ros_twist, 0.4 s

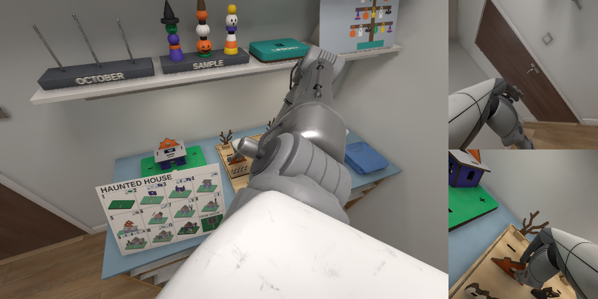R 348 -615 875, -5 -18 -98, 78 -62 7, 8, tips 16 33 135, 17 68 136, 7 47 80, -11 43 71. L 520 354 1042, 46 0 -89, -89 1 -46, 104, tips 9 10 133, 25 -112 135, 6 -113 135, -11 -113 131. Base. Head -58 47. Camera 95 -69 1569, 36 -58 -73, -85 -53 0

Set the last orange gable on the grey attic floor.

right_twist: {linear: {x: 0.000, y: 0.000, z: -0.003}, angular: {x: 0.00, y: 0.00, z: 0.00}}
right_gripper: {position: 0.000}
right_thumb: {thumb_x: 0.003, thumb_y: 0.018, thumb_z: 0.000}
right_index: {index_x: 0.001, index_y: -0.020, index_z: 0.000}
right_middle: {middle_x: 0.000, middle_y: 0.000, middle_z: 0.000}
right_ring: {ring_x: 0.000, ring_y: 0.000, ring_z: 0.000}
left_twist: {linear: {x: 0.000, y: 0.000, z: 0.000}, angular: {x: 0.00, y: 0.00, z: 0.00}}
left_gripper: {position: 0.104}
left_thumb: {thumb_x: 0.000, thumb_y: 0.000, thumb_z: 0.000}
left_index: {index_x: 0.000, index_y: 0.000, index_z: 0.000}
left_middle: {middle_x: 0.000, middle_y: 0.000, middle_z: 0.000}
left_ring: {ring_x: 0.000, ring_y: 0.000, ring_z: 0.000}
cmd_vel: {linear: {x: 0.000, y: 0.000}, angular: {z: 0.000}}
head: {pan: 0.00, tilt: 0.00}
